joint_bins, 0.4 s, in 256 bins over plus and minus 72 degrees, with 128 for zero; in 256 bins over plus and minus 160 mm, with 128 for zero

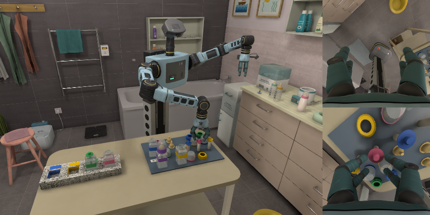R joints 85 40 -100 90 -94 76 15, 508 -182 90, 0 0 -100, -81 -59 0, 36, tips 18 -26 131, 19 26 131, -19 25 131, -19 -25 131. L joints 130 70 -106 100 -73 109 -29, 428 365 369, 0 0 -100, 52 -86 0, 112, tips 19 66 131, 19 -66 131, -19 -66 131, -19 66 131. Torso joints 723. Base. Camera 1119 -1019 757, -68 60 -42, 66 75 0

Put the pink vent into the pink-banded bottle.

128 128 128 128 128 128 128 59 128 132 128 128 124 128 128 123 128 128 133 128 128 128 128 128 128 128 128 255 128 128 128 128 128 128 128 128 128 128 128 128 128 128 128 128
